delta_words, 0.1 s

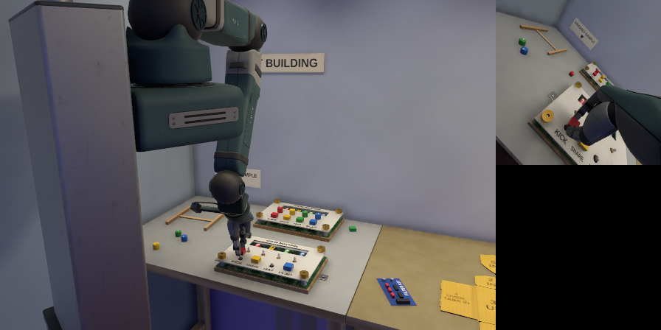R -26 486 965, 0 100 0, 34 0 94, 7, tips 15 32 124, 15 63 125, 7 45 62. Base. Camera 550, 0 26 97, 100 1 0

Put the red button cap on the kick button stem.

R left 1 down 2 tipaway 0 close 7t501511497i502489497m500500500
